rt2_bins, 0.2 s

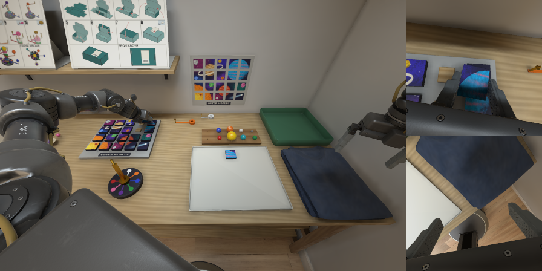R 589 -232 271, 0 0 -100, 0 -100 0, 110. L 595 677 71, 60 21 -77, 34 -94 0, 44. Base. Head 29 43. Camera 123 40 609, 64 35 -68, 48 -88 0

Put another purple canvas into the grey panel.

0 128 128 128 128 128 128 0 124 156 119 129 128 148 159 128 128 128 128 128
